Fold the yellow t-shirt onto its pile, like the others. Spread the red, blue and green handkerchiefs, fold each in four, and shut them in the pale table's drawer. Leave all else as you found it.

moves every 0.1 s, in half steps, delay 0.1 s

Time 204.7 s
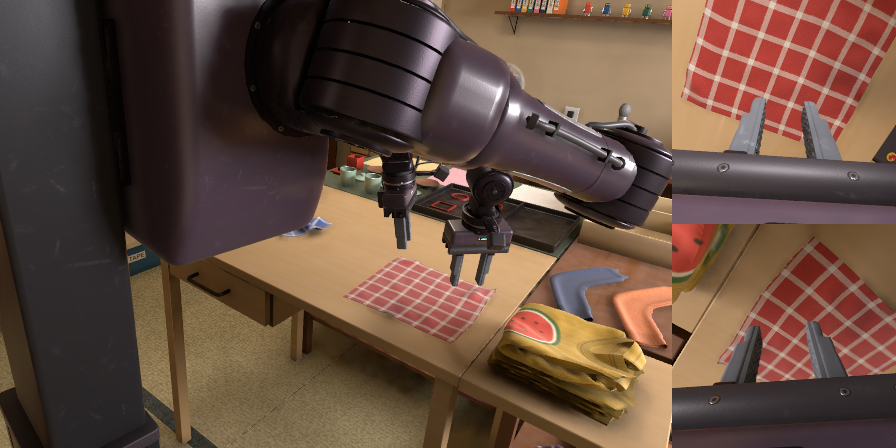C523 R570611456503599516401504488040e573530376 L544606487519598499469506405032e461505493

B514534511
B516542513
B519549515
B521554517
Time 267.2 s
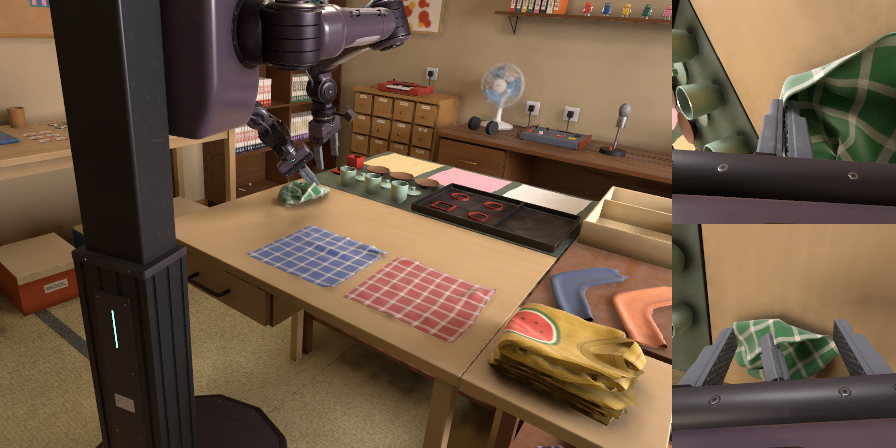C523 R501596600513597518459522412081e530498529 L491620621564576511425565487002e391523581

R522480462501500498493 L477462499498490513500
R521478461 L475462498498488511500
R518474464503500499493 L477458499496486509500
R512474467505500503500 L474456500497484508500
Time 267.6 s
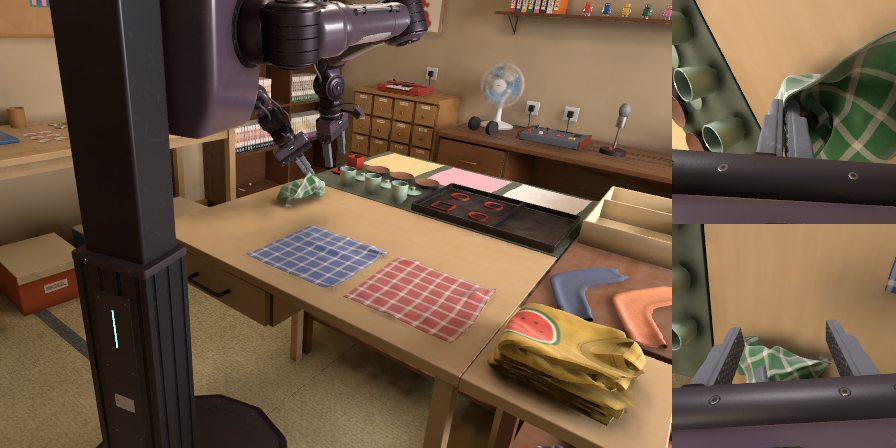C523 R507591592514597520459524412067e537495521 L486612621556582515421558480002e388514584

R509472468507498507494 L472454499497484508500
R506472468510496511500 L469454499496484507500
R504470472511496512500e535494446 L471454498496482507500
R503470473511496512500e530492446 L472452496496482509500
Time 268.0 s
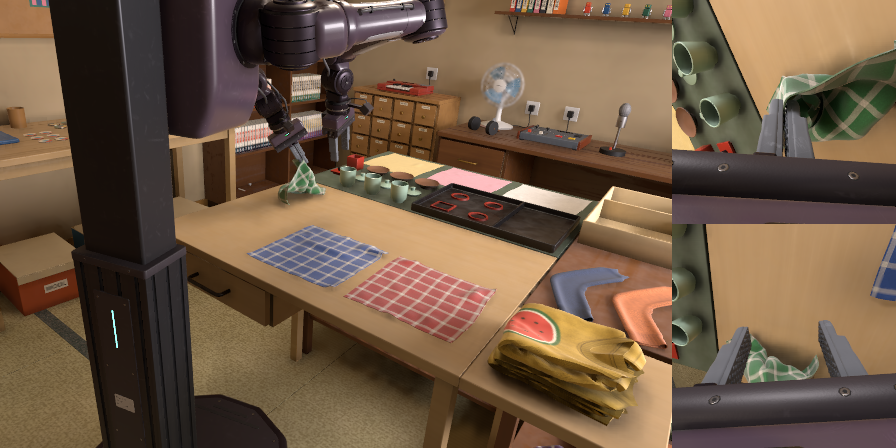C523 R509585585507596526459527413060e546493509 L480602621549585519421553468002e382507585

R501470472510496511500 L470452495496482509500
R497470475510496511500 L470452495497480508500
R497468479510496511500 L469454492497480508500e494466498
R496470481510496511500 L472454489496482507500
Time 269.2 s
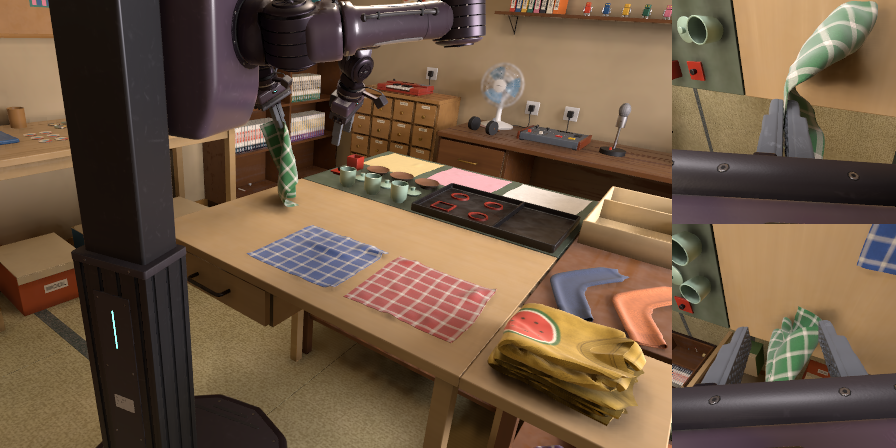C523 R508572576490591541459534415060e555494486 L462573613526591531438541433002e372489583

L473464473499482502500
L473466473498484503500e499476494
R498498499 L474468474498484503500
L475470472499484502500
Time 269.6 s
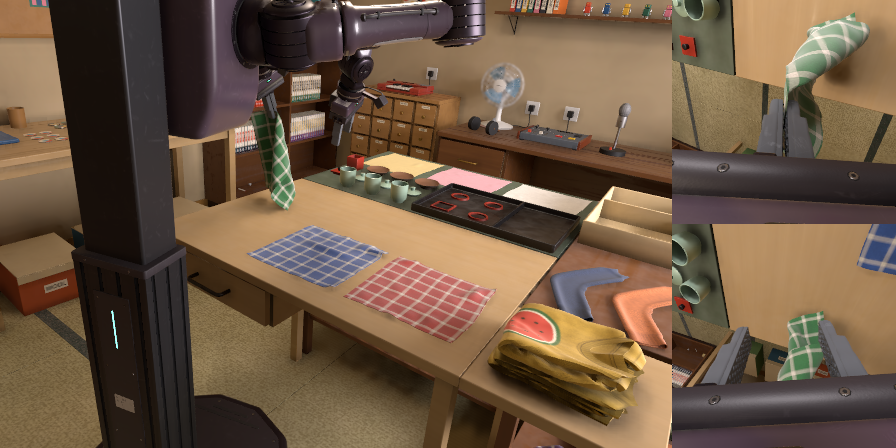C523 R508572576490591541459534415060e555493486 L457566607521592533447539425002e370484582

L477472473499486502500e501474491
L479474474501486503500e506460487
L480476472499486502500e505458484
L481478474499488502500e505462484
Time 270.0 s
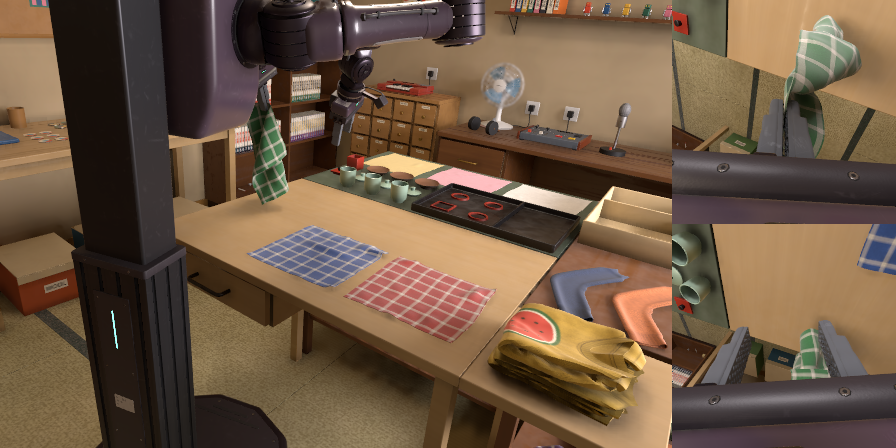C523 R508572576490591541459534415060e555493487 L452560601516592535455538419002e370476579

L482480476499490502500e506464483
L488488485499494502500e507478490
hold
hold
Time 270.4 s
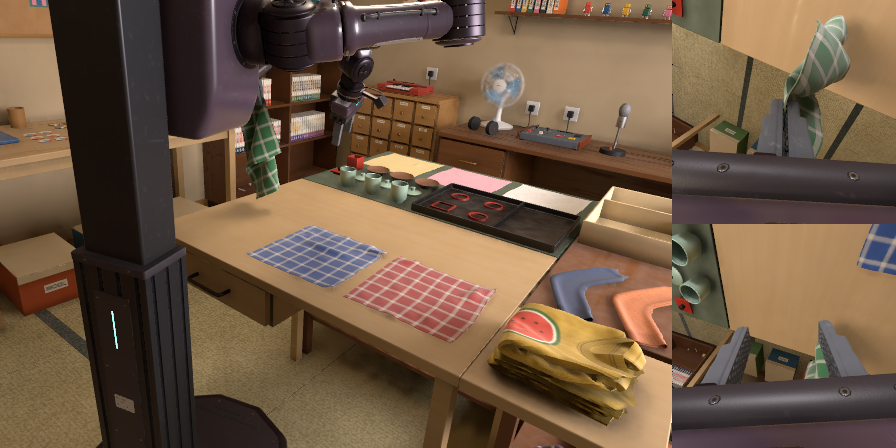C523 R508572576490591541459534415060e555493487 L450557597512593535460537416002e371471577

hold
hold
hold
hold
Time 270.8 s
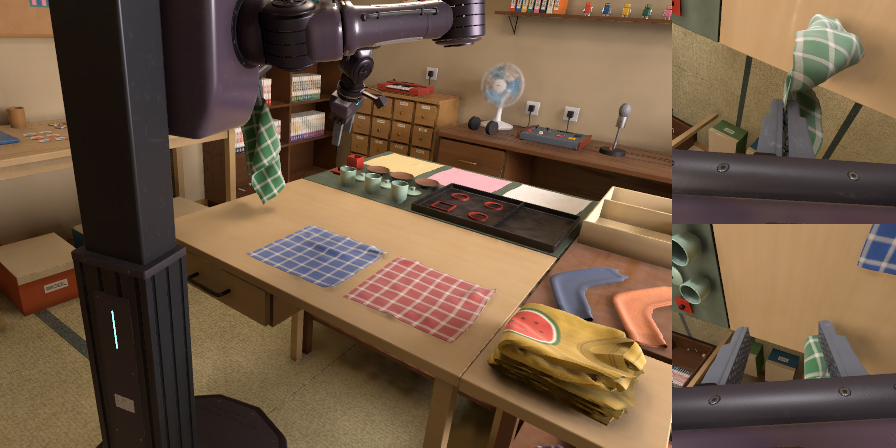C523 R508572576490591541459534415060e555494487 L450557598512593535460537416002e371471577

hold
hold
hold
hold
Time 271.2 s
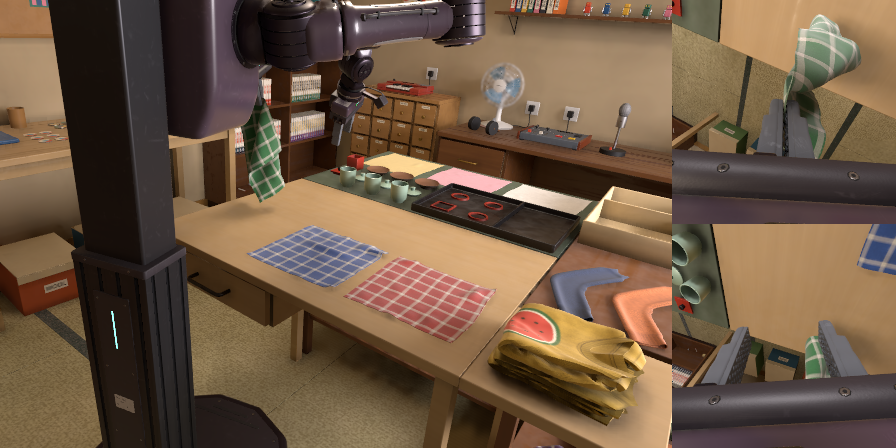C523 R508572576490591541459534415060e555494487 L450557598512593535460537416002e371471577

hold
hold
hold
hold
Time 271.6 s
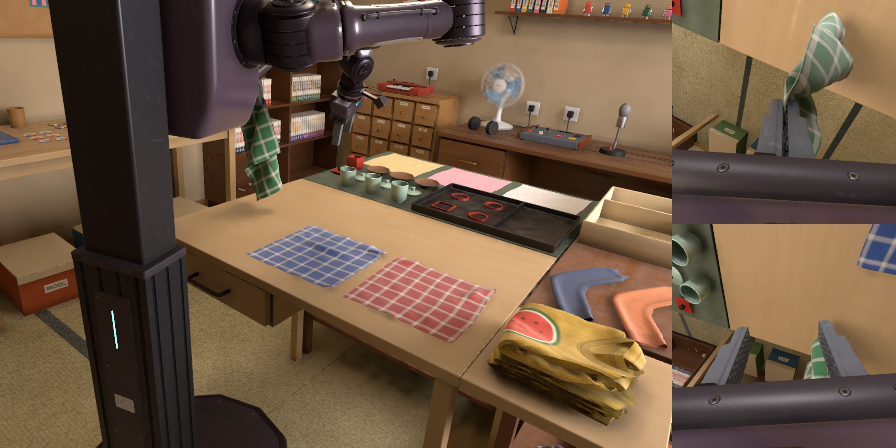C523 R508572576490591541459534415060e555494487 L450557598512593535460537416002e371471577

B496502498
B488506493
B478512488
B468518483
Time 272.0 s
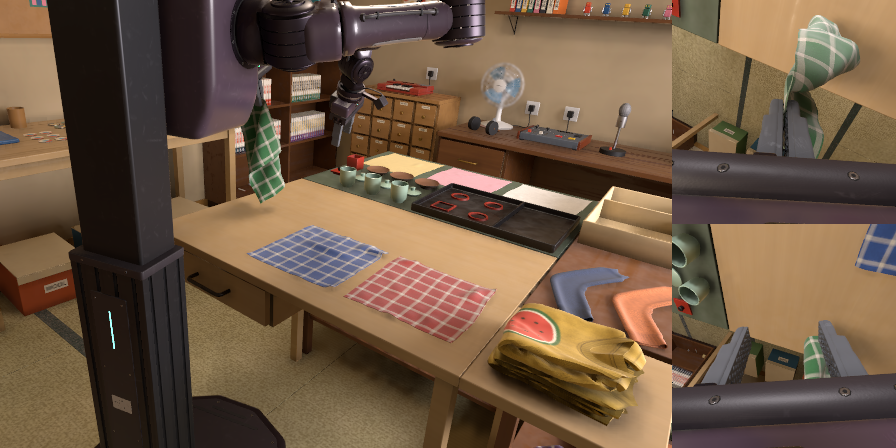C523 R507573573490591541458533416060e551493480 L449557596513593534458536417002e368471574

B460522478
B453525474
B448528472
B445531470
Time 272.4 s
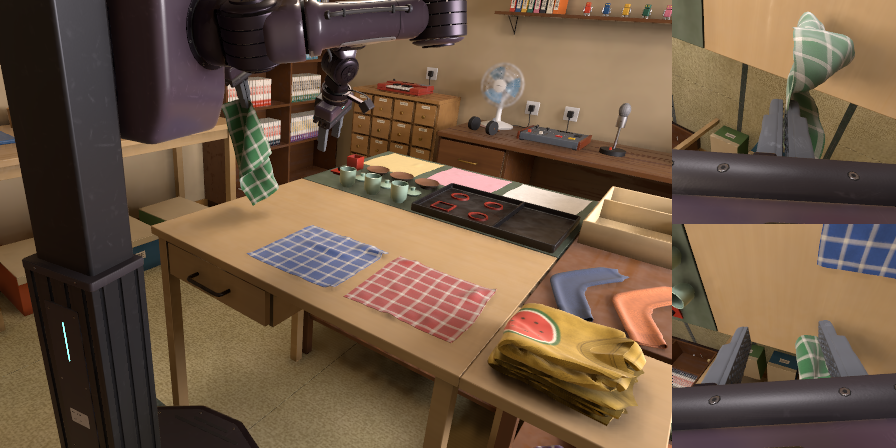C523 R497572552493591542452534419060e533493455 L441556579515593534453537420002e358471563

B444532469
B444531469
B447530470
B450528472
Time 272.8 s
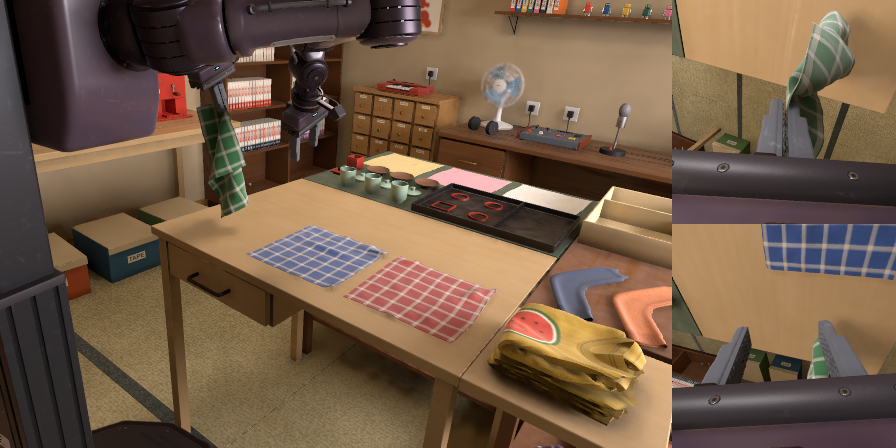C523 R482572526497591542445534424060e509493427 L428557558519593532445537425002e345471551

B456525475
B462520479
B471516484
B480511489
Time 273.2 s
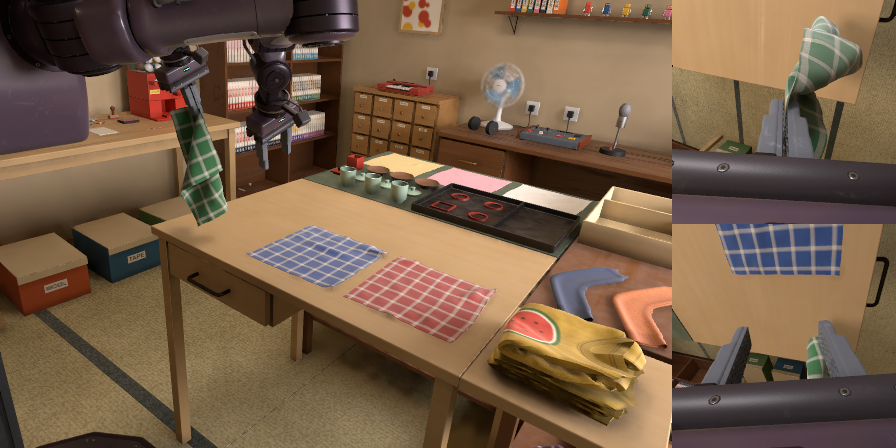C523 R469572508501591542439534428060e491494409 L418557544521593531440537429002e336471543

B490505494
L502500501
hold
hold
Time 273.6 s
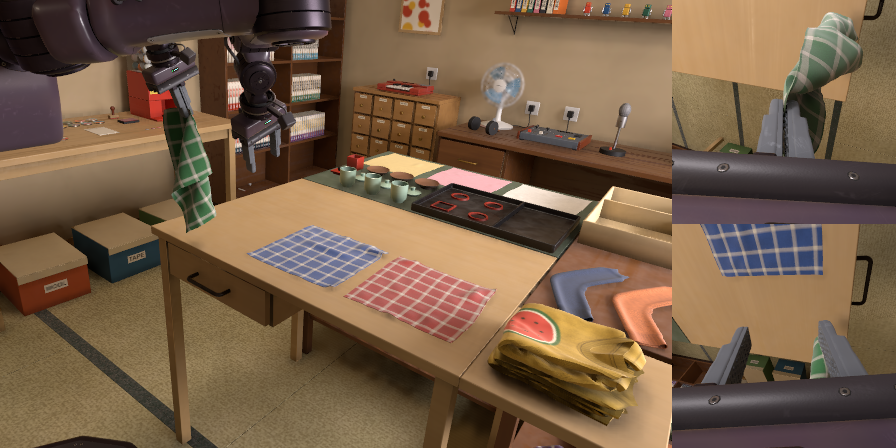C523 R467572505501591542438534429060e488494407 L416557542521593530439537430002e335471542

hold
hold
hold
hold
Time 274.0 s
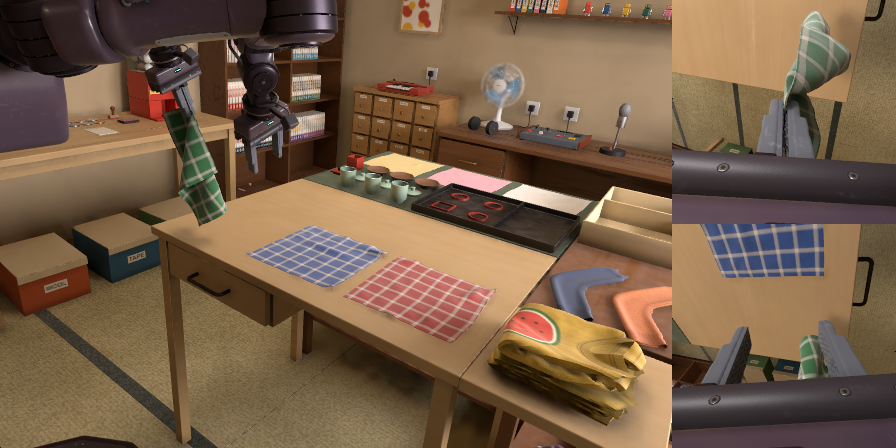C523 R467572505501591542438534429060e488494406 L416556541521593531439537430002e335471542

hold
hold
hold
hold
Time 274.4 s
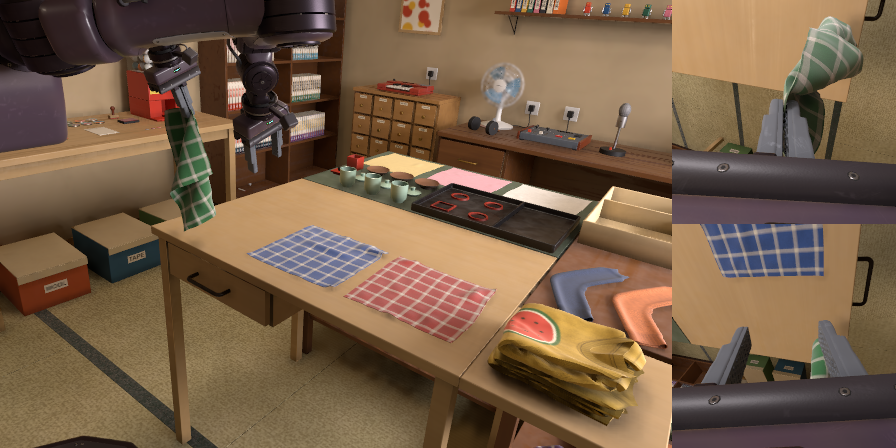C523 R467572505501591542438534429060e488494406 L417557541521593530439537430002e335471542

hold
hold
hold
hold
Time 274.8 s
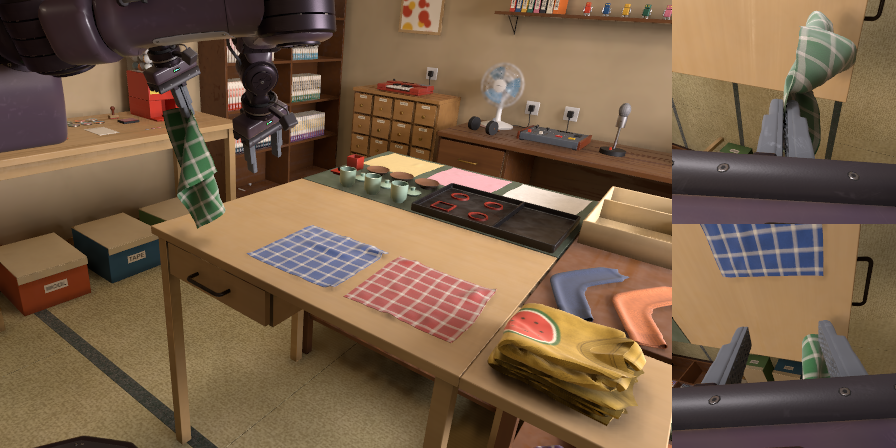C523 R467572505501591542438534429060e488494406 L416557541521593531439537430002e335471542

hold
hold
hold
hold
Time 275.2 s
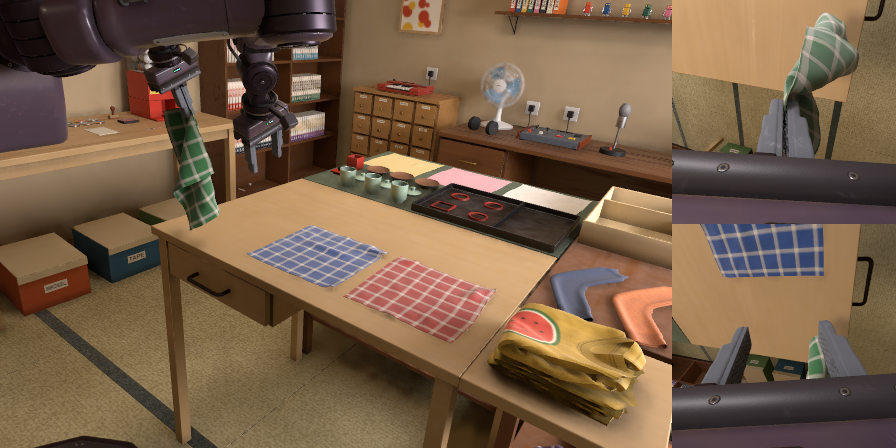C523 R467572505501591542438534429060e488494406 L416557541521593530439537430002e335471542

hold
hold
hold
hold
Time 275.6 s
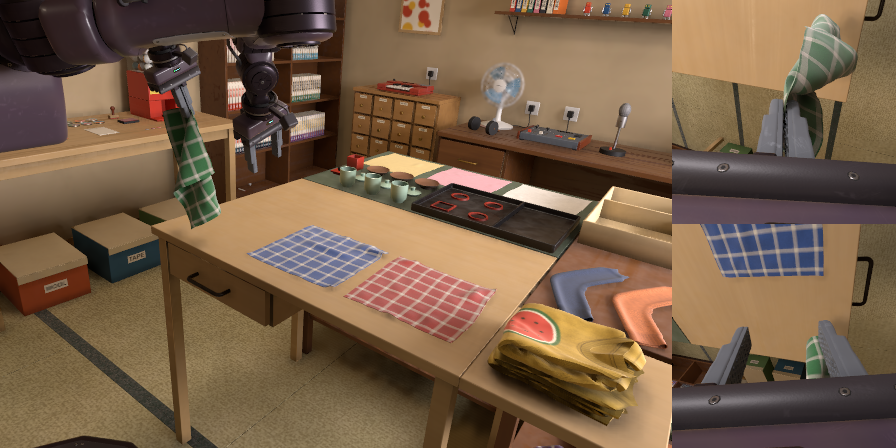C523 R467572505501591542438534429060e488494406 L416557541521593530439537430002e335471542

hold
hold
hold
hold
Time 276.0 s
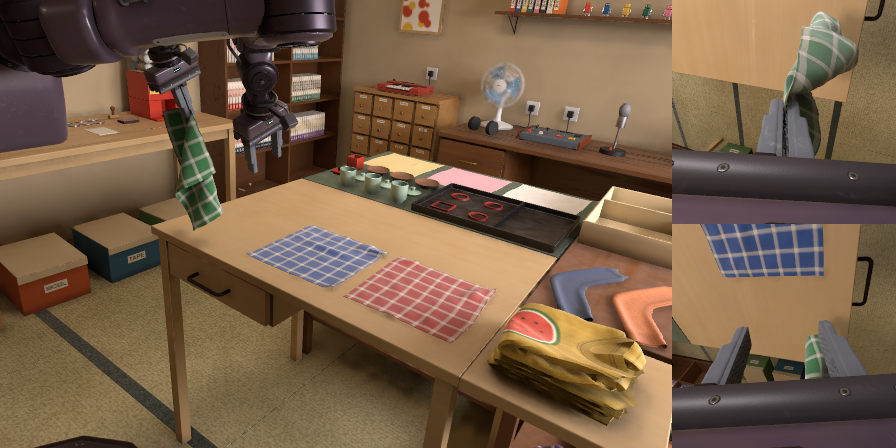C523 R467572505501591542438534429060e488494406 L416557541521593530439537430002e335471542

hold
hold
hold
hold
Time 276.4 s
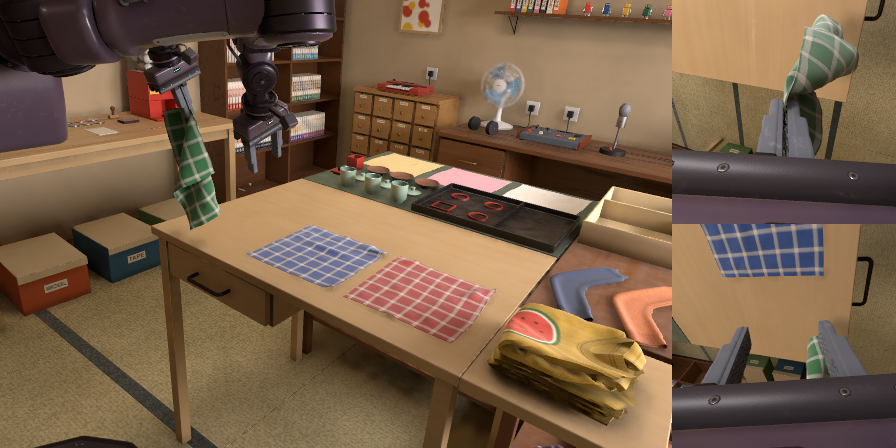C523 R467572505501591542438534429060e488494406 L416557541521593530439537430002e335471542

hold
hold
hold
hold
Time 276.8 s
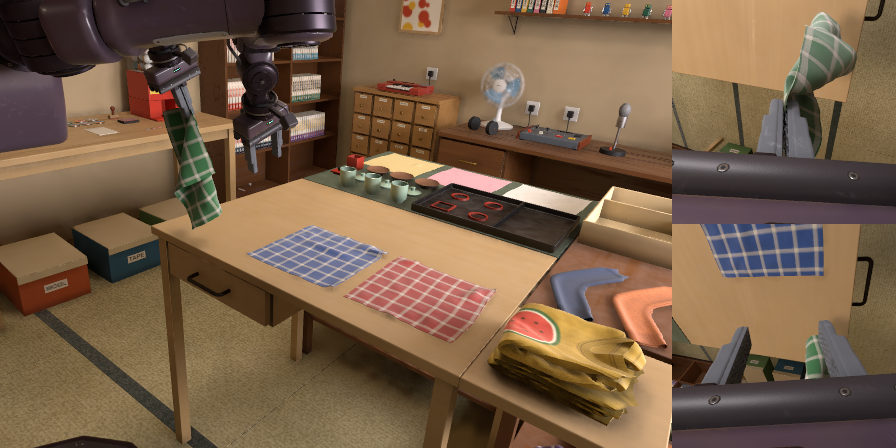C523 R467572505501591542438534429060e488494406 L416557541521593530439537430002e335471542

hold
hold
hold
hold
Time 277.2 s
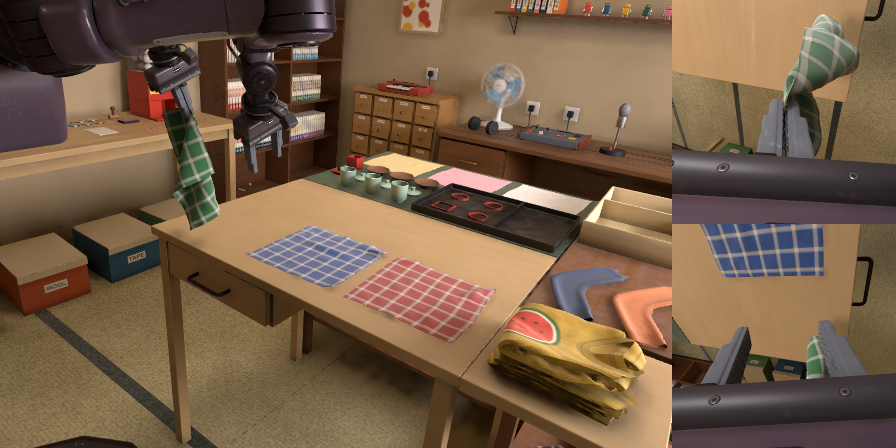C523 R467572505501591542438534429060e488494406 L416557541521593530439537430002e335471542

hold
hold
hold
hold
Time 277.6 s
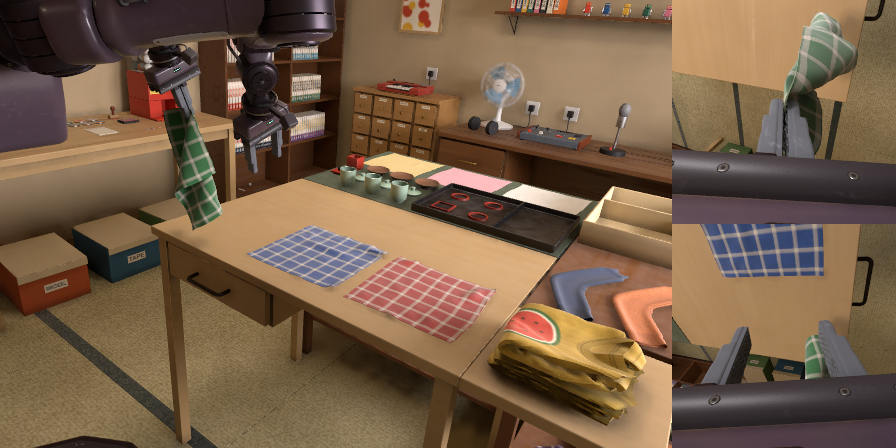C523 R467572505501591542438534429060e488494406 L416557541521593530439537430002e335471542

hold
hold
hold
hold
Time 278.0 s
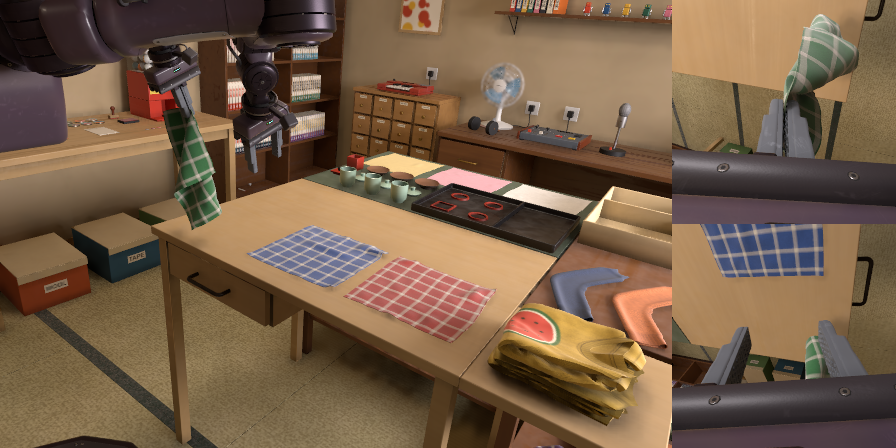C523 R467572505501591542438534429060e488494406 L416557541521593530439537430002e335471542

hold
hold
hold
hold
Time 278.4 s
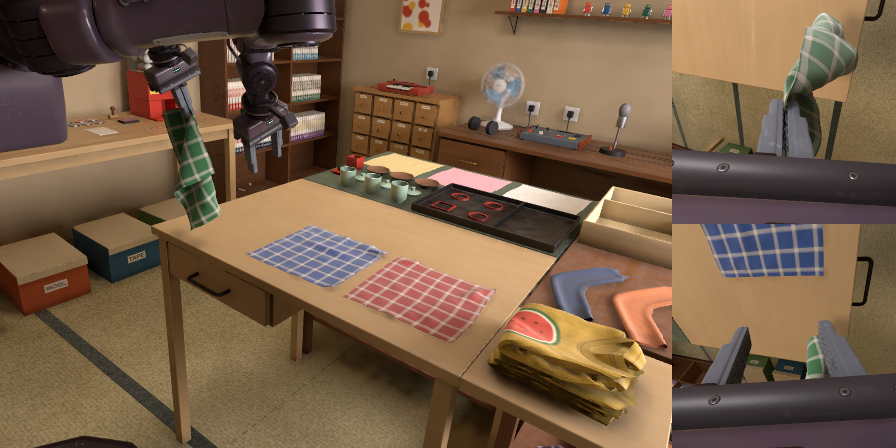C523 R467572505501591542438534429060e488494406 L416557541521593530439537430002e335471542

hold
hold
hold
hold
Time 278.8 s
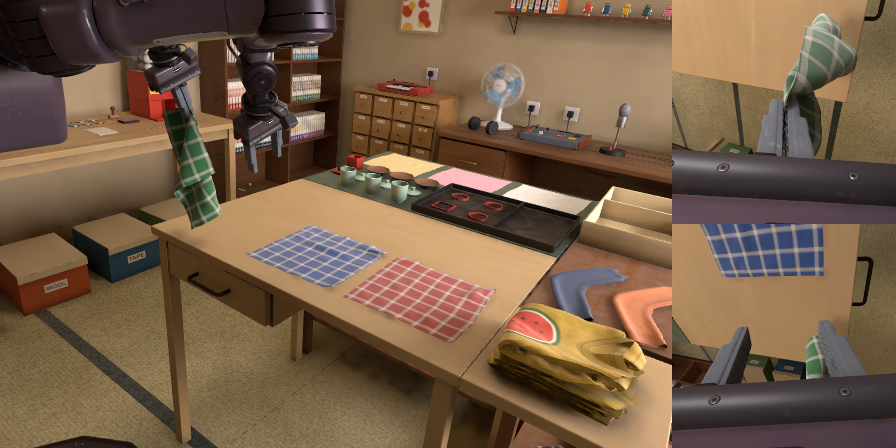C523 R467572505501591542438534429060e488494406 L416557541521593530439537430002e335471542

hold
R496502499501500503490 L496498499502514504500
R492504502502500504500 L493498500505528508500
R492506502504498505500 L492498502505532510500
R490506501503498507500 L492498502505532510500
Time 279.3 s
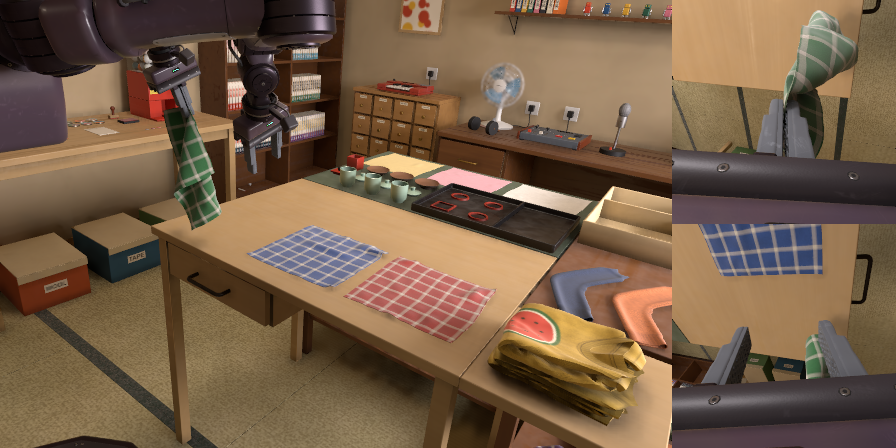C523 R466573505499590543437533429060e488495405 L416557541522593530429536440002e333470542

R490508501503498507500 L493498500505532510500
R489508502503498507500 L491498499505532510500
R489510502502500508500 L493498500505532510500
R489510502502500508500 L493498500505532510500e501490496
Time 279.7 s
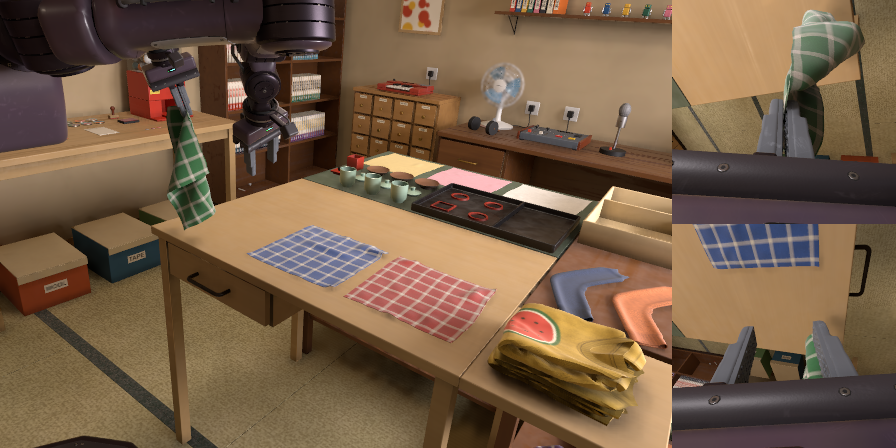C523 R464575506493589545437531429050e488496404 L415556542521594528413531461002e332470542

R489510502503498507500 L493498500505532510500
R488510504505498508500 L493500500505532510500
R488510504503498509500 L492500502505532510500
R488510504503498509500 L492498502505532510500
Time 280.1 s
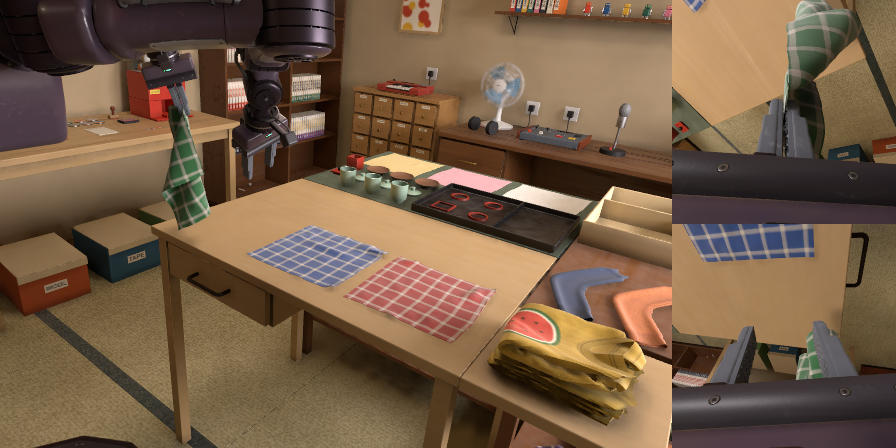C523 R462578507487587547435528429050e489498404 L414557542520594527404524485002e332468541

R488512504503498509500 L493498500505532510500
R486512503503498509500 L493498500505532510500
R486512503503498509500 L493498500505532510500
R486512503503498509500 L493498500505532510500
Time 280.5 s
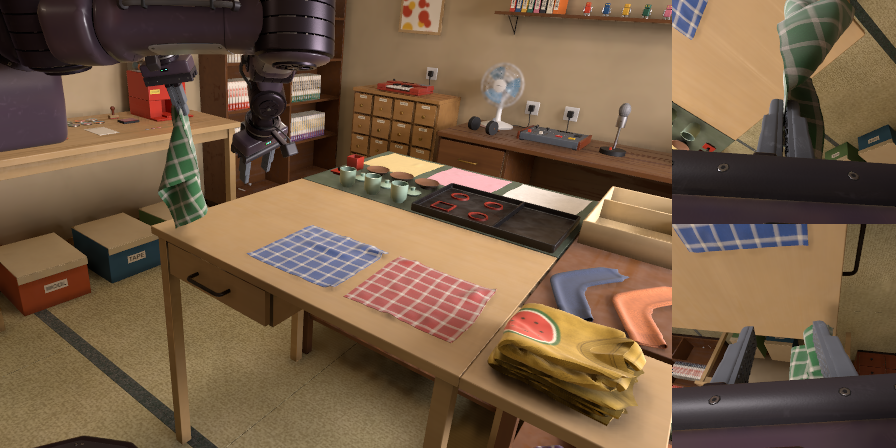C523 R460581508480585548435525429050e489500403 L413556543518595526402516510002e331467540

R485514505503498509500 L493498500503532509500e499490494
R485514505503498509500 L493498500505532508500
R485514505504498512500 L492496502505532508500
R485512505504498512500 L493498500505532508500
